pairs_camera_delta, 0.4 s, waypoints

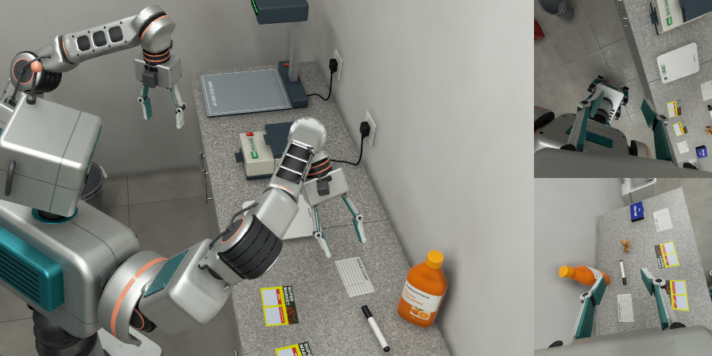R 179 151 1400, 34 91 23, -92 37 -9, 75. L -268 -159 1554, -3 72 69, 93 27 -25, 82. Camera 1364, 3 -72 -69

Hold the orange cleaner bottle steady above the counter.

R: position x=+78 y=+37 z=+72 rotation rx=-16.5 ry=-14.0 rz=-19.6 | L: position x=+25 y=-21 z=+59 rotation rx=+0.7 ry=-3.9 rz=-3.8
